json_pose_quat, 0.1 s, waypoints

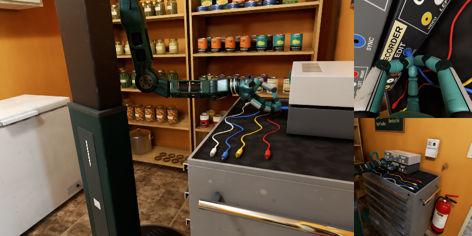R 361 -438 1004, 32 -81 -50, -18 47 -87, 3, tips 0 -7 149, 10 6 151, -9 5 151. Base. Camera -536 -844 1272, 66 69 -30, 71 -70 -5
{"arm": {"position": [0.361, -0.438, 1.004], "rotation": [0.093, -0.160, 0.851, -0.492], "gripper": 0.003, "thumb": [0.000, -0.007, 0.149], "index": [0.010, 0.006, 0.151], "middle": [-0.009, 0.005, 0.151]}, "base": [0.000, 0.000, 0.000]}

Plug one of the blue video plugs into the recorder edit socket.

{"arm": {"position": [0.361, -0.439, 1.002], "rotation": [0.091, -0.161, 0.853, -0.488], "gripper": 0.000, "thumb": [0.000, -0.005, 0.148], "index": [0.000, 0.000, 0.146], "middle": [-0.001, 0.001, 0.146]}, "base": [0.000, 0.000, 0.001]}
